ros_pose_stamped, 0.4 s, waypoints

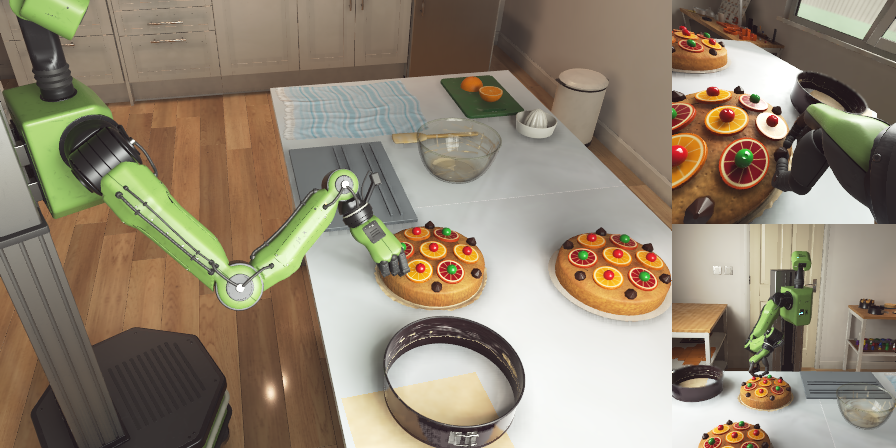R 523 -490 49, 27 -4 -96, -5 -100 3, 10, tips 17 28 107, 18 61 108, 6 44 67, -10 41 59. Base. Camera -135 -1207 907, 46 65 -61, 82 -58 0
pose: {position: {x: 0.5233, y: -0.4903, z: 0.0494}, orientation: {x: 0.990, y: -0.022, z: 0.138, w: 0.017}}
gripper: {position: 0.0096}
thumb: {thumb_x: 0.0171, thumb_y: 0.0281, thumb_z: 0.1070}
index: {index_x: 0.0182, index_y: 0.0610, index_z: 0.1084}
middle: {middle_x: 0.0062, middle_y: 0.0444, middle_z: 0.0667}
ring: {ring_x: -0.0096, ring_y: 0.0414, ring_z: 0.0592}
base: {forward: 0.0000, left: 0.0000, turn_left: 0.000}

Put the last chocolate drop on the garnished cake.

pose: {position: {x: 0.5222, y: -0.4902, z: 0.0918}, orientation: {x: 0.991, y: 0.015, z: 0.126, w: 0.034}}
gripper: {position: 0.0286}
thumb: {thumb_x: 0.0150, thumb_y: 0.0162, thumb_z: 0.1070}
index: {index_x: 0.0162, index_y: 0.0785, index_z: 0.1073}
middle: {middle_x: 0.0062, middle_y: 0.0434, middle_z: 0.0717}
ring: {ring_x: -0.0096, ring_y: 0.0404, ring_z: 0.0642}
base: {forward: 0.0001, left: 0.0000, turn_left: 0.000}
